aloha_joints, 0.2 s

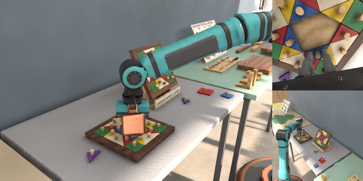R joints -37 15 96 0 69 -82, 642 443 40, 0 0 -100, -87 -49 0, 22. Base. Camera 268 1105 526, 44 -81 -39, -88 -48 1
[-0.650, 0.269, 1.671, 0.003, 1.201, -1.436, 0.20, 0.000, 0.000, 0.000]

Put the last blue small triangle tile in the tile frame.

[-0.646, 0.252, 1.648, 0.002, 1.242, -1.440, 0.31, 0.000, 0.000, 0.000]
